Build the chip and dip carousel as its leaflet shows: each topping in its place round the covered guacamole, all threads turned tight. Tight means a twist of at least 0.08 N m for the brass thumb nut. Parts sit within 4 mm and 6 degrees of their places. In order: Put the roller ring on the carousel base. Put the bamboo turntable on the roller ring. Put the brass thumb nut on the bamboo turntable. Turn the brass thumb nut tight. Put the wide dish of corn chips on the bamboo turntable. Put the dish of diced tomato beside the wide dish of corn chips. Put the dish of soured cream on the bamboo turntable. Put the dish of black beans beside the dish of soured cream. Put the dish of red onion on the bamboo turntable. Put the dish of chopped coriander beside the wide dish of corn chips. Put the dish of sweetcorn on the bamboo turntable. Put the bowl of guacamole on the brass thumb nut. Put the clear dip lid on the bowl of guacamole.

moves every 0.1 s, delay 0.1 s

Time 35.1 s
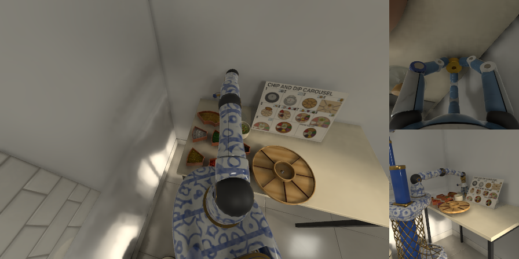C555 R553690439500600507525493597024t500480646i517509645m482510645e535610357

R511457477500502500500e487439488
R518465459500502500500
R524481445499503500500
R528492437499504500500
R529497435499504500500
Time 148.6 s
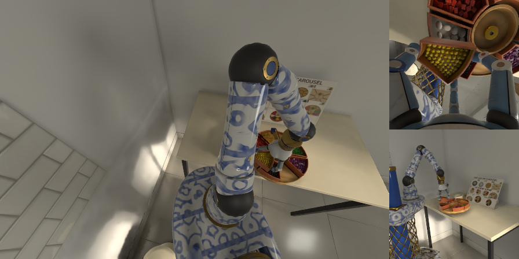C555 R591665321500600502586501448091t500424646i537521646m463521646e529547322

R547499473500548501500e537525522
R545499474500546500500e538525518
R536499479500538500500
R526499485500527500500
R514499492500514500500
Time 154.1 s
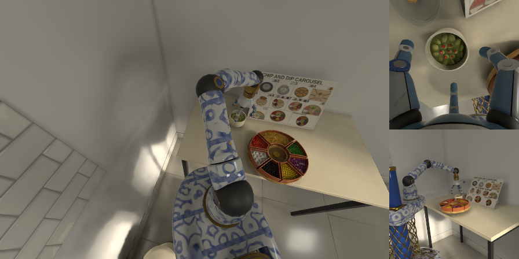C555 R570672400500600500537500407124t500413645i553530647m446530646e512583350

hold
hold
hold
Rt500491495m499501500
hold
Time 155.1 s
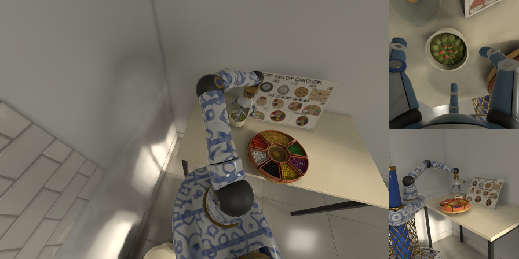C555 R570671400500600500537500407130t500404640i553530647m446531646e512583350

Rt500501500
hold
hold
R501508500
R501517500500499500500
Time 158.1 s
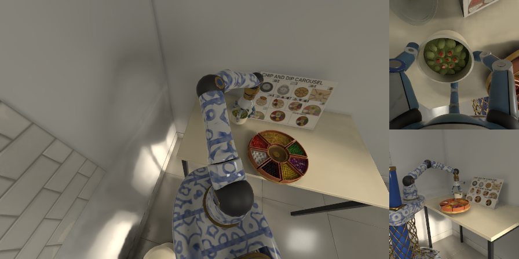C555 R571671398500600500537500407097t500422645i539523647m460524647e512584350

R528469453500505501500
R534485443500506501500
R536494439499507500500e514483492
R536498439499507500500e517488495
R536499439499507500500
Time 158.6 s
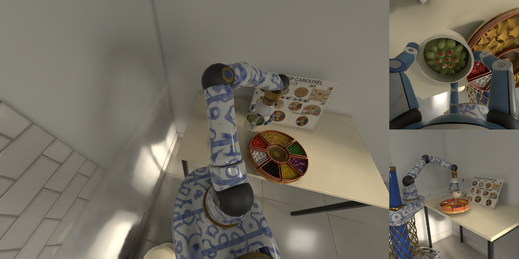C555 R587660373500600500527500404097t500422645i539523647m460524647e516570343

R536499439499507500500
R536499439499506500500
R534498443499506500500e530494495
R531498447499506500500e529497496
R524498460499505499500
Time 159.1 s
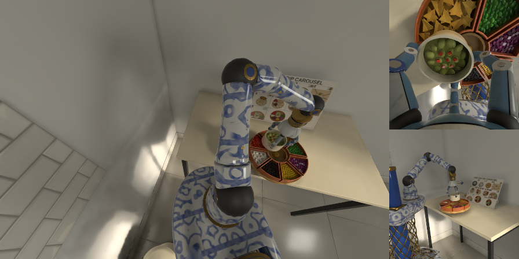C555 R605660342499600500516500401097t500422645i539523647m460524647e529565340

R516499473500503499500
R508499486
hold
hold
hold
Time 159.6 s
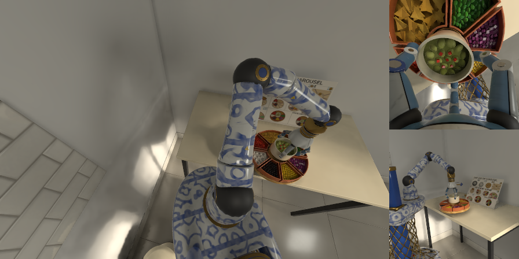C555 R611660332500600499512499401097t500422645i539523647m460524647e537564339

hold
R500505500
R499511501500500501500
R499513501
R499510501
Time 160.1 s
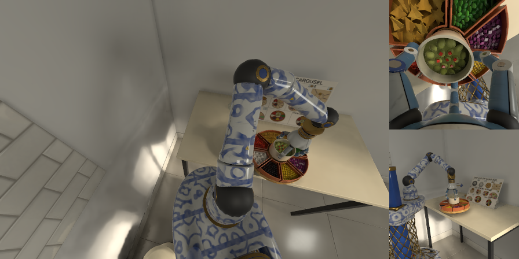C555 R611664332499600499512499401097t500422645i539523647m460524647e538566340

R500508499500501500500
R500506499
R500503500
hold
hold
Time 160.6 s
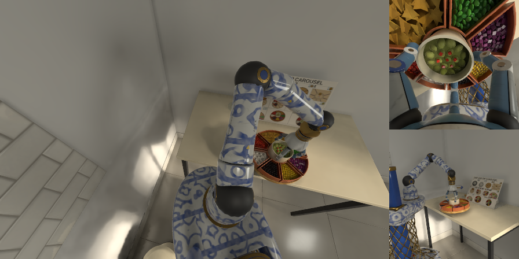C555 R611667332499600499512499401097t500422645i539523647m460524647e540567341

Rt500498501i512507500m488507500
Rt500489496
Rt500483492i512507499m488507499
R500501500t500483492i512507499m488507499
Rt500493497m492504499
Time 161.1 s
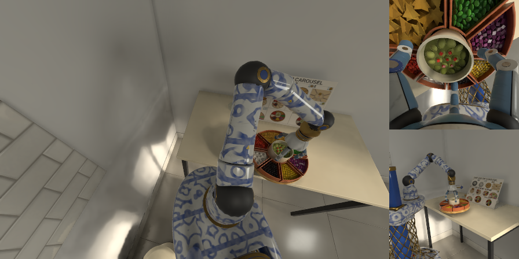C555 R611667332499600499512499401123t500410640i550530647m449530647e539567341

Rt500500501i505502500m495502500
Rt500500501m499500500
Rt500500501
Rt500498500
Rt500497499
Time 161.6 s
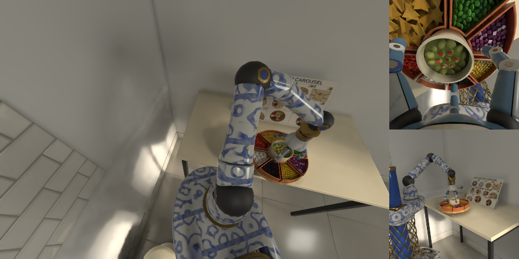C555 R611668332499600499512499401135t500405639i557533647m443533647e540567341

Rt500496498
Rt500495497
R500498500t500515507i498499500m502498500
R499488502500499500500t500526509i493496500m507496500
R497478507500496500500t500528508i490494500m510494500
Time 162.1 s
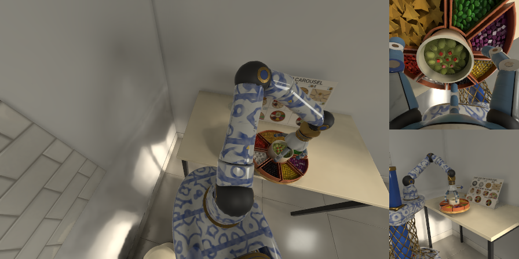C555 R611667332499600499512499401132t500408641i556532647m444532647e540567341

R491475525501488500500t500519503i490494500m510494500e482491496
R484480544501479500500t500512501i490494500m510494500
R478489559501472499500t500509500i490494500m510494500
R476496565502469499500t500509500i490494500m510494500
R476499567502468500500t500511500i490494500m510494500
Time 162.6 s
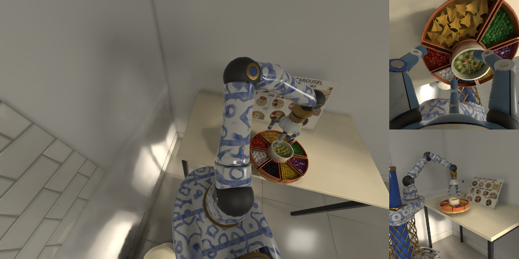C555 R603657352500600500543500410090t500436647i541524647m459524647e530563339

R475500568502468500500t500512500i489494500m510494500e489510508
R475501568502468499500t500512500i489494500m511494500e490513510
R475501568503468499500t500511500i490495500m510494500e494514510
R476500568503468499500t500512500i495497500m505497500
R476500568503468498500t500512500i496498500m504498500
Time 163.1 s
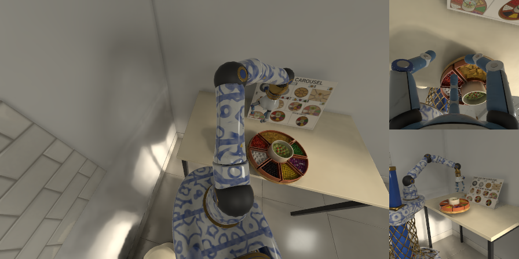C555 R590658388501600503586501448056t500454647i527516647m473515647e525569343

R475501568503468498500t500512500
R475502568502468498500t500513500i499499500
R476506568502468498500t500504499i494496498m507496498
R478513564503470498500t500502500i500499500m501500500
R483530550503476498500t500503499i498499499m502499499
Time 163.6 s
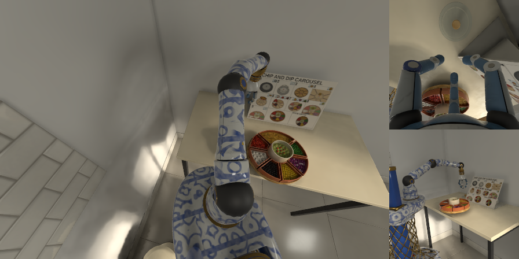C555 R576660426503600506600497508038t500468646i522512646m479512646e533588353

R488544535502483499500t500504500i503502501m497502501
R494543519502491500500t500503500
R499532508
R501517502m499500500
hold
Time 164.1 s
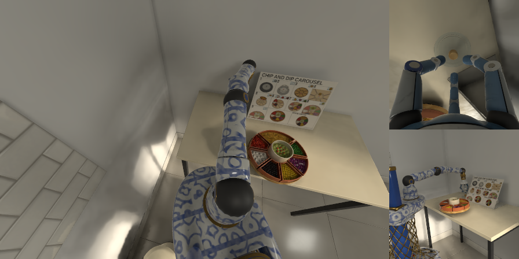C555 R572676435503600508597496524040t500472646i524514647m476514647e539604356

hold
hold
R500508500
R500517501
R500522501
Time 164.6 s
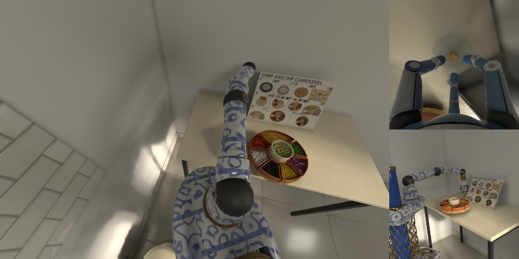C555 R573679436502600508597496524040t500472646i524514647m476514647e539605356

R500521501
R499517500
R500513500
hold
hold
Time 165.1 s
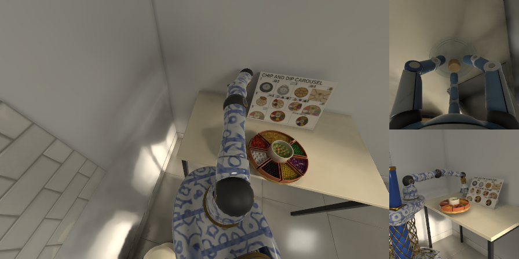C555 R573688436502600508597496524040t500472646i524514647m476514647e540611357

R500500500
hold
hold
hold
Rt500505500i495497500m505497500
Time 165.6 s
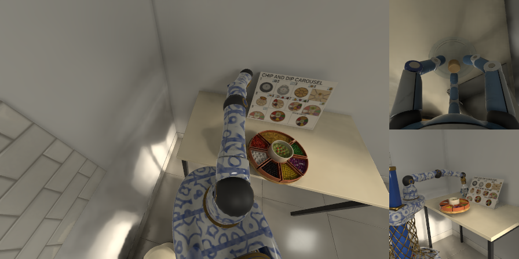C555 R572689436502600508597496524040t500472646i524514647m476514647e540611357

Rt500511500i490494500m510495500
Rt500512500i489494500m510494500
Rt500502499i497498499m502499499
Rt500504497i493496496m507496496
Rt500509495i487493492m512493493
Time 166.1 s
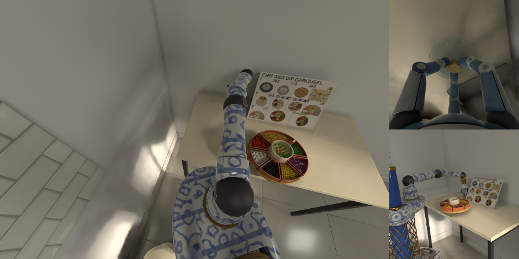C555 R573689436502600508597496524023t500481646i517510647m483510647e540611357

Rt500513495i484491491m516491492
Rt500511495
hold
hold
R500487500
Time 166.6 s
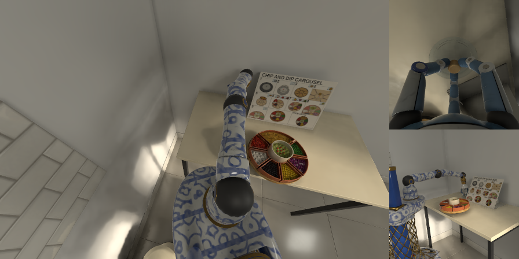C555 R573689436502600508597496524019t500482645i515509645m485509646e540611356

R500473499e493484499
R501455495500501500500e489471498
R503443489500502500500e486460496
R509439477500505500500e483447490
R514444462499507501500e481443485
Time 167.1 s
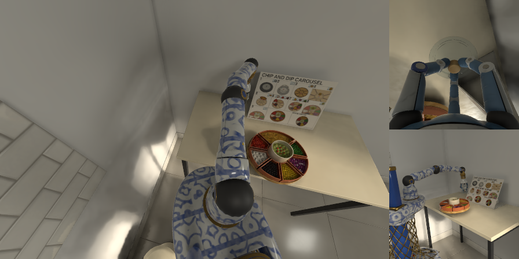C555 R574669433503600509597495522019t500482645i515509645m485509646e536600356

R519458448499509501500
R522473438499511500500
R524487433498513500500
R525495431498513500500e491467480
R526499431498513500500e495473481
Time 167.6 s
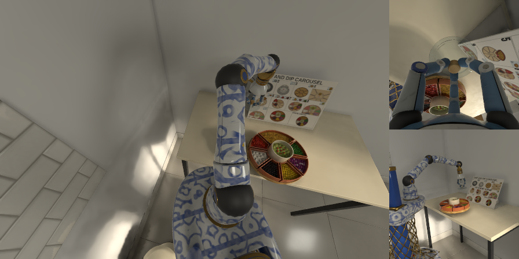C555 R585653404503600509600496503019t500482645i515509645m485509646e526571345

R526499431498513500500e499476482
R526499430498513500500
R526500431498513500500
R526501431498513500500
R526500432498513500500i486493493
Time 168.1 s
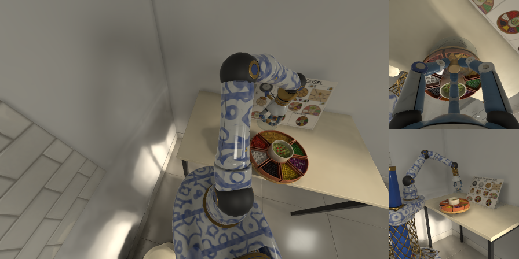C555 R598653369505600507598497480019t500482645i515509645m485509646e527558335

R525500434498512500500e513489488
R522500440498511500500
R517500453498509500500
R512500468499506500500
R506500484499503499500
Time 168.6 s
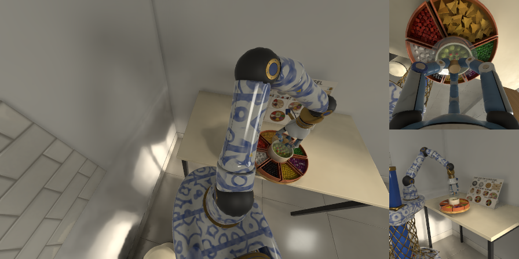C555 R609653339506600504593496462019t500482645i515509645m485509646e534552328

R502499494
hold
hold
R501509500499500501500
R501518501498500502500
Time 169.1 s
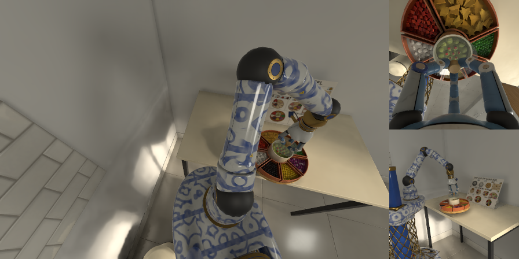C555 R610653337506600504592495461019t500482645i515509645m485509646e535551327

R501518501
R500513500
hold
R500502500
hold
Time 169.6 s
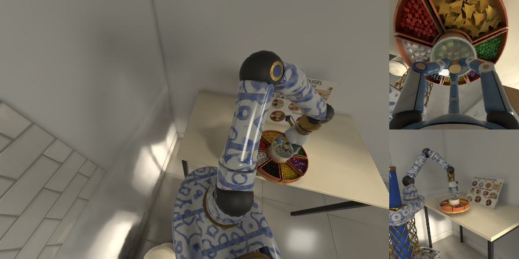C555 R610660337505600502592496461019t500482645i515509645m485509646e538555330

hold
Rt500508497i490494495m511493494
R500499500500499500500t500503499i496498498m504498498
Rt500499500i501500500m499500500
R500498500500498500500t500499500i501501500m499501500
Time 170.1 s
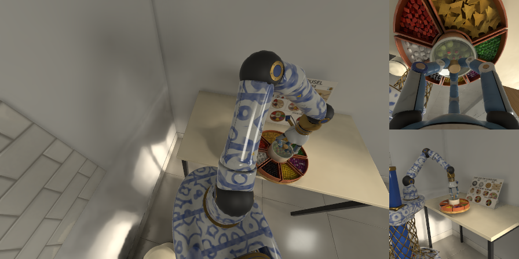C555 R610660337505600502592496462020t500482646i516509646m484509646e538555330

R499488500t500498500i501501500m499501500
R498475499t500498500i502501500m498501500
R493463495t500494500i505503500m494503500e482485485
R488457491499501500500t500488500i511506500m489506500
R480454485t500483501i515509501m485508501
